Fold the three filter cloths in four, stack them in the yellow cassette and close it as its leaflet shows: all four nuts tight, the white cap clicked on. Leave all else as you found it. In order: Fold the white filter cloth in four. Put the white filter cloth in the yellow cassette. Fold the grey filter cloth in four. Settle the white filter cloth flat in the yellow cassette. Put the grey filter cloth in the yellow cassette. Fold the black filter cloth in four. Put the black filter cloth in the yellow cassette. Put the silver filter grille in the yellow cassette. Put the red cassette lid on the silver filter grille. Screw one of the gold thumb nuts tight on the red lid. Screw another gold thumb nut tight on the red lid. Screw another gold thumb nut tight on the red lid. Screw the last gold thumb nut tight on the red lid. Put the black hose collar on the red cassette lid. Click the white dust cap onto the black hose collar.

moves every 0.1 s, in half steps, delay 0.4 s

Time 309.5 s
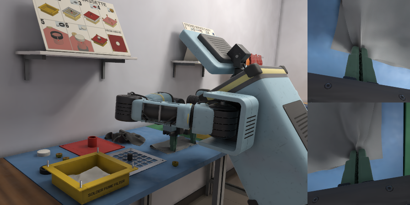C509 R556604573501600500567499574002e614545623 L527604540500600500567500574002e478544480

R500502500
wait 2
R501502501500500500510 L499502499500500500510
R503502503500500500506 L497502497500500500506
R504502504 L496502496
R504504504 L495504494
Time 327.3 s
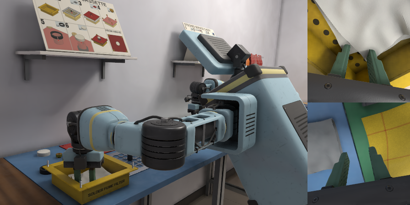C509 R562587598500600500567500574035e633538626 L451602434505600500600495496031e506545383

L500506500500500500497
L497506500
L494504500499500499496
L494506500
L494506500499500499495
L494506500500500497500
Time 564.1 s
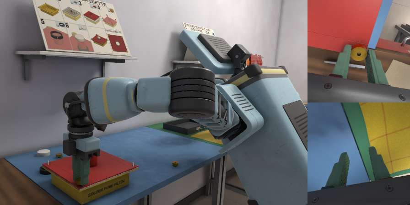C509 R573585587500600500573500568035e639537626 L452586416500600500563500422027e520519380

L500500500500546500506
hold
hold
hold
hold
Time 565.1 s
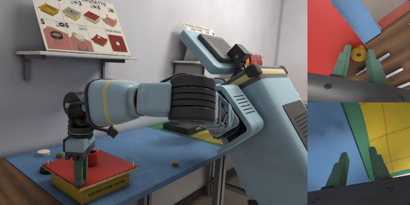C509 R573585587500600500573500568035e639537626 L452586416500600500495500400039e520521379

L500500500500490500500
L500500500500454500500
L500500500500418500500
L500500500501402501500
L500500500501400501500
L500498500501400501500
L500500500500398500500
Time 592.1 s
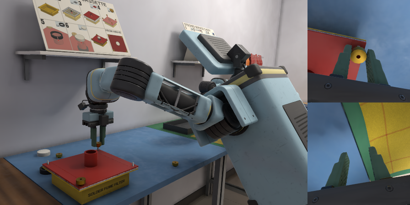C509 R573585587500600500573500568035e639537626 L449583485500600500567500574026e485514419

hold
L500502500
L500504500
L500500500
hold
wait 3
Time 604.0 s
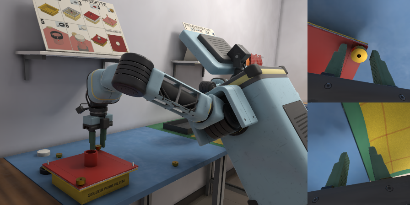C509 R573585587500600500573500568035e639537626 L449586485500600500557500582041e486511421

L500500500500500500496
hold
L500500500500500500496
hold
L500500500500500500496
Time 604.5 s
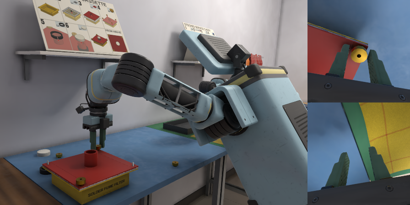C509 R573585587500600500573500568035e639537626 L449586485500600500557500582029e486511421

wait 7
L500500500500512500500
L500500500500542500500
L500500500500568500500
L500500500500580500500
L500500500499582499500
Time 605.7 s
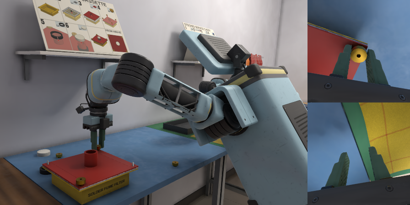C509 R573585587500600500573500568035e639537626 L449586485500600500559500581026e486511420

L500500500499580499500
L501500499500580500500
L501500499500580500500
L501500499500580500500
L500500500500582500500
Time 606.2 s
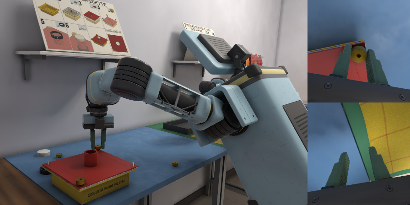C509 R573585587500600500573500568035e639537626 L449586485500600500597500524026e485514419

L500500500499582499500
L500500500500580500500
L500500500500580500500
L500500500500580500500
L500500500500580500500
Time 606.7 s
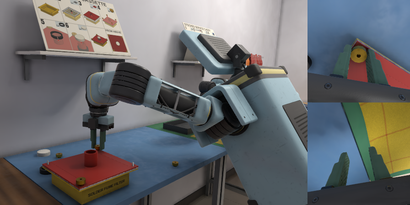C509 R573585587500600500573500568035e639537626 L449586485500600500587500451026e484517418

L500500500500582500500
L500500500500582500500
L500500500499580499500
L500500500499580499500
L500500500500582500500
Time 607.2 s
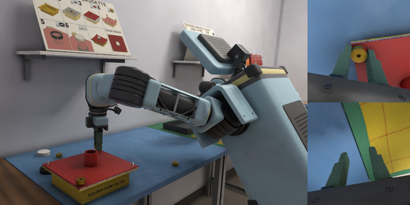C509 R573585587500600500573500568035e639537626 L449586485500600501531501405026e484519417

L500500500500580500500
L500500500500568500500
L500500500500538500500
hold
hold
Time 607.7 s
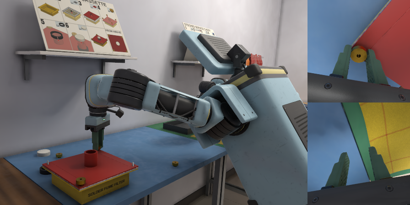C509 R573585587500600500573500568035e639537626 L449586485501600500458500409026e483521417

L500500500500500500515
hold
hold
hold
hold
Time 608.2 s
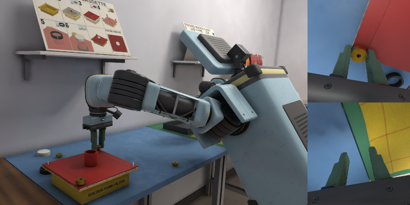C509 R573585587500600500573500568035e639537626 L449586485501600500444500417035e483521417

L500500500500484500500
L500500500500446500500
L500500500500414500500
L500500500500402500500
L500500500500400500500
L499500501500398500500
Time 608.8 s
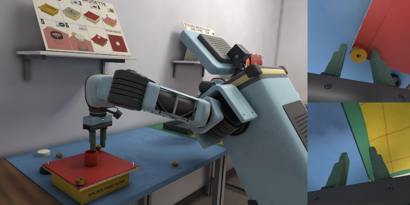C509 R573585587500600500573500568035e639537626 L449586485501600500459500409041e483521417

L499500501501400501500
L500500500500398503500
L501500499500400500500
L500500500500398500500
L500500500500398500500
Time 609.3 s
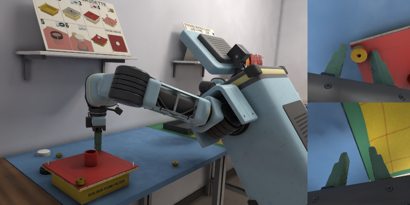C509 R573585587500600500573500568035e639537626 L449586485500600501548501412041e484518418

L500498500500400500500
L500500500500400500500
L499500501501400501500
L500500500500400500500
L501500499500398500500
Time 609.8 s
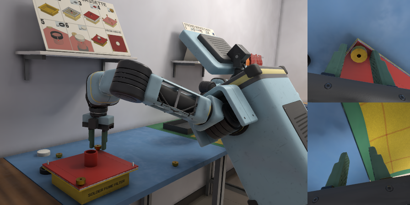C509 R573585587500600500573500568035e639537626 L449586485500600500599500487041e485515419

L500500500501398501500
L500500500500422500500
L501500499500462500500
hold
L500500500
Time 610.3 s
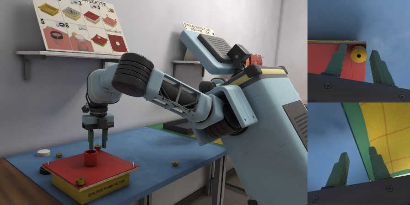C509 R573585587500600500573500568035e639537626 L449586485499600500569501572041e486510421

hold
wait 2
L500500500500500500496
hold
L500500500500500500496
hold
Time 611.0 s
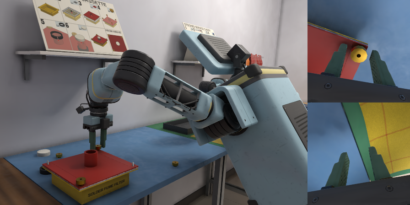C509 R573585587500600500573500568035e639537626 L449586485499600500556501583041e486509421

L500500500500500500496
hold
L500500500500500500496
hold
L500500500500500500496
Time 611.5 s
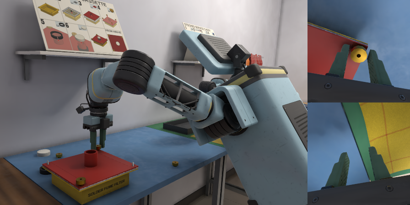C509 R573585587500600500573500568035e639537626 L449586485499600500556501583029e486509421

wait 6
L500500500500518500500
L500500500500550500500
L500500500500572500500
L500500500499580499500
L500500500499580499500
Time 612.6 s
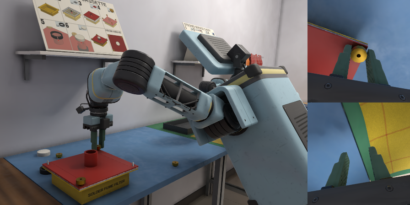C509 R573585587500600500573500568035e639537626 L449586485499600500557501582026e486510421

L500500500500580500500
L500500500500580500500
L500500500500580500500
L500500500500582500500
L500500500499582499500
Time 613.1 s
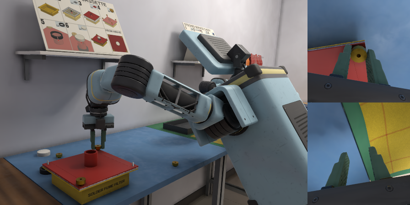C509 R573585587500600500573500568035e639537626 L449586485499600500596501528026e485513419

L500500500499580499500
L500500500500580500500
L500500500500580500500
L500500500500580500500
L500500500500582500500
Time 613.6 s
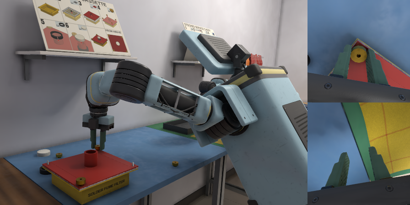C509 R573585587500600500573500568035e639537626 L449586485500600500589500455027e484516418

L500500500499582499500
L500500500499580499500
L500500500500580500500
L500500500500580500500
L500500500500582500500
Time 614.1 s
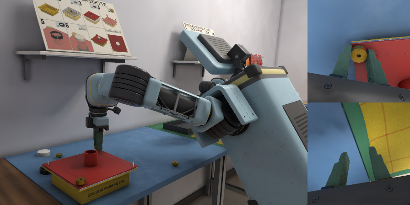C509 R573585587500600500573500568035e639537626 L449586485500600501535501406026e484519417

L500500500500582500500
L500500500500562500500
L500500500500530500500
hold
hold
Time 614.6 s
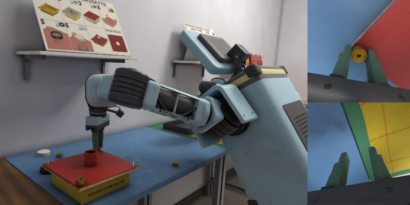C509 R573585587500600500573500568035e639537626 L449586485500600500462501408026e483520417

L500500500500500500515
hold
hold
hold
hold
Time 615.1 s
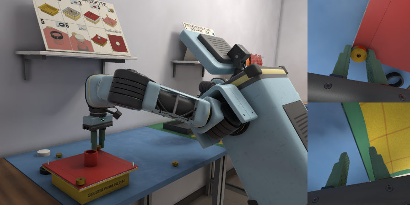C509 R573585587500600500573500568035e639537626 L449586485500600500444501417026e483521417

L500500500500478500500
L500500500500438500500
L500500500500410500500
L500500500500400500500
L499500501501400501500
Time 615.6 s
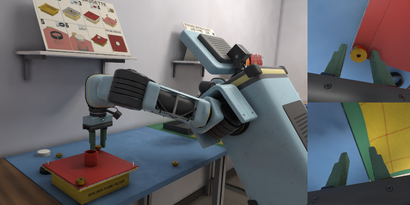C509 R573585587500600500573500568035e639537626 L449586485500600500448501414041e483521417

L500500500501398501500
L500500500500398500500
L501500501500400500500
L499500501500398500500
L500500500500398500500
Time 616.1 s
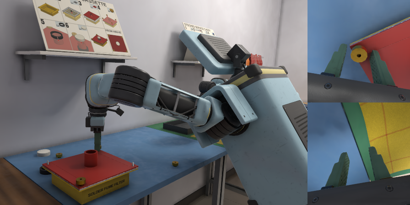C509 R573585587500600500573500568035e639537626 L449586485500600501534501406041e484518417

L500498500500400500500
L501500499500400500500
L500500500500398500500
L500500500500398500500
L500500500500398500500
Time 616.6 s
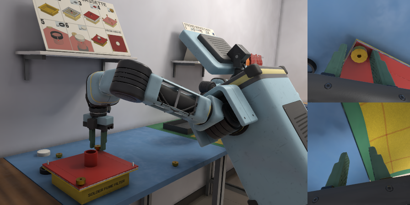C509 R573585587500600500573500568035e639537626 L449586485500600500596500472041e485514419

L500500500501398501500
L501498499501400501500
L500500497500430500500
L500500500500470500500
hold
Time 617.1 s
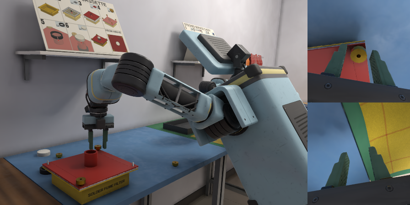C509 R573585587500600500573500568035e639537626 L449586485500600500580500561041e486510421

L500500500500500500500
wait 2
L500500500500500500496
hold
L500500500500500500496
L500500500500500500496
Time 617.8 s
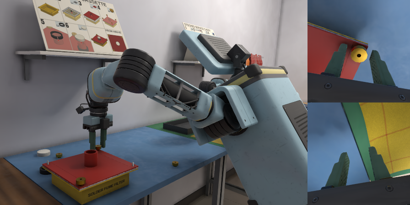C509 R573585587500600500573500568035e639537626 L449586485500600500557501582041e487508422

hold
L500500500500500500496
hold
L500500500500500500496
hold
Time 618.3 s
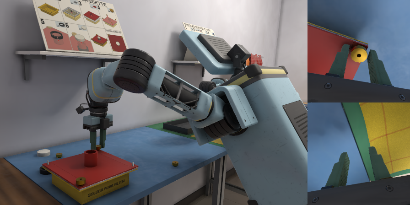C509 R573585587500600500573500568035e639537626 L449586485500600500557501582033e487508422

L500500500500500500496
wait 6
L500500500500510500500
L500500500500540500500
L500500500500568500500
L500500500499578499500
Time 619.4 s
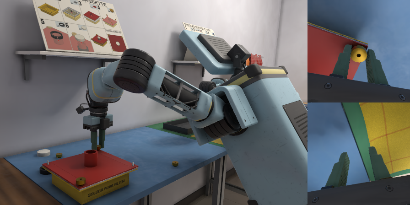C509 R573585587500600500573500568035e639537626 L449586485500600500557501582026e487508422

L500500500499580499500
L500500500500580500500
L500500500500582500500
L500500500500580500500
L500500500500580500500
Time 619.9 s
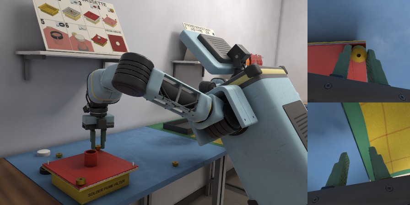C509 R573585587500600500573500568035e639537626 L449586485500600500592500540026e486512420

L500500500500582500500
L500500500500580500500
L500500500499582499500
L500500500499582499500
L500500500500580500500
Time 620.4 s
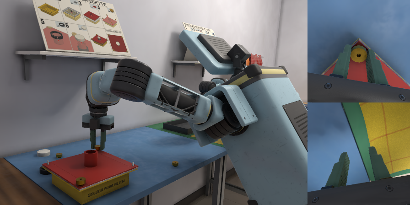C509 R573585587500600500573500568035e639537626 L449586485499600500594501467026e485515418

L500500500500580500500
L499500501500580500500
L499500501500582500500
L500500500500580500500
L500500500500580500500
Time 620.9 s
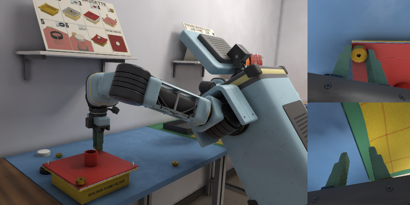C509 R573585587500600500573500568035e639537626 L449586485500600500546501411026e484518418

L500500500499580499500
L500500500499582499500
L499500501500572500500
L500500500500540500500
hold
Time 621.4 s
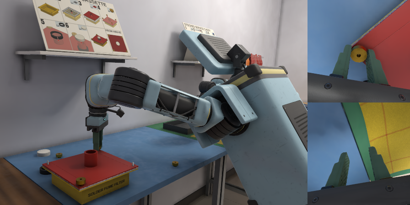C509 R573585587500600500573500568035e639537626 L449586485500600501474501404026e484520417

hold
L500500500500500500515
hold
hold
hold
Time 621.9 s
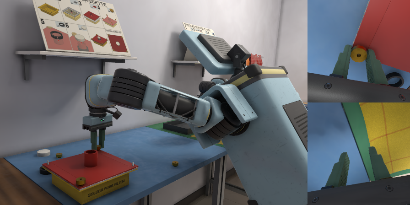C509 R573585587500600500573500568035e639537626 L449586485501600500444501417026e483520417

hold
L500500500500488500500
L500500500500450500500
L500500500500416500500
L500500500500402500500
L501500501501398501500
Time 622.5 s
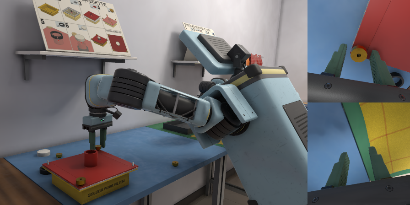C509 R573585587500600500573500568035e639537626 L449586485501600500444501417041e483520417

L501500501500398500500
L500500500500398500500
L499500499500400500500
L500500500500400500500
L500498500500400500500
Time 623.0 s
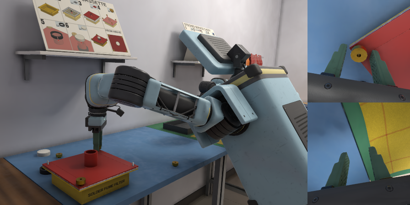C509 R573585587500600500573500568035e639537626 L449586485500600501520501402041e484518418

L500498500500398500500
L500500500500398500500
L500500500499398501500
L500500500499398501500
L500500500501400501500
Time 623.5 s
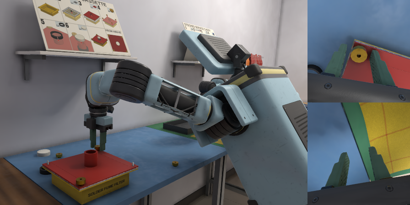C509 R573585587500600500573500568035e639537626 L449586485500600501591500458041e485514419

L500500500501400501500
L500500500500398500500
L500500500500418500500
L500500500500456500500
L501500499
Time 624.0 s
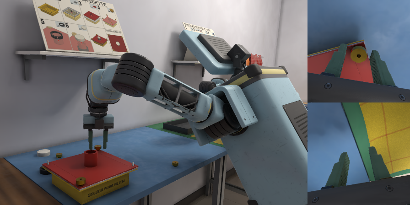C509 R573585587500600500573500568035e639537626 L449586485499600500588501548041e486510421

hold
hold
hold
L500500500500500500496
hold
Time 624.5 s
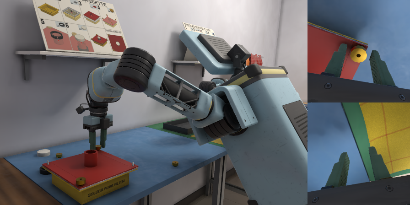C509 R573585587500600500573500568035e639537626 L449586485500600499556501583041e487508422

L500500500500500500496
hold
L500500500500500500496
hold
L500500500500500500496
